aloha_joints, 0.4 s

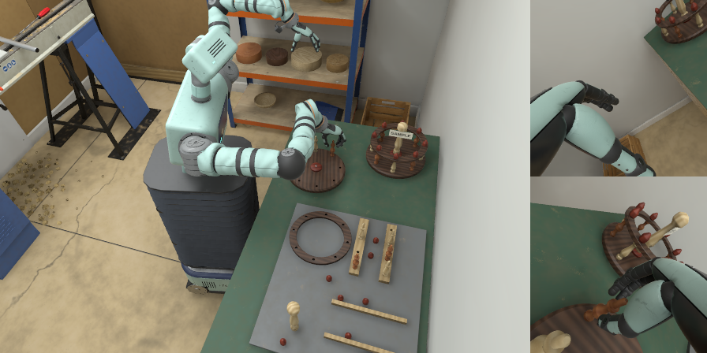R joints 103 39 -82 106 86 -92 115, 517 13 962, 1 0 -100, 99 12 1, 26, tips 13 20 104, 20 58 106, 6 59 105. L joints 62 127 -30 123 131 -74 52, 401 370 1147, 0 0 -100, -100 0 0, 81, tips 13 10 103, 18 -89 104, 3 -90 105. Torso joints 206. Base. Camera 452 -1070 2014, -12 65 -75, 99 10 -8
[1.079, 2.212, -0.519, 2.147, 2.290, -1.293, 0.909, 1.00, 0.013, 0.010, 0.103, 0.018, -0.089, 0.104, 0.003, -0.090, 0.105, 1.793, 0.681, -1.423, 1.848, 1.502, -1.614, 2.015, 0.32, 0.013, 0.020, 0.104, 0.020, 0.058, 0.106, 0.006, 0.059, 0.105, 0.206, 0.000, 0.000, 0.000]

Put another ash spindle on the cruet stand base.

[1.076, 2.210, -0.514, 2.147, 2.289, -1.296, 0.914, 1.00, 0.013, 0.010, 0.103, 0.018, -0.089, 0.104, 0.003, -0.090, 0.105, 1.854, 0.839, -1.368, 1.884, 1.639, -1.640, 1.931, 0.32, 0.013, 0.020, 0.104, 0.020, 0.058, 0.106, 0.006, 0.058, 0.105, 0.206, 0.000, 0.000, 0.000]
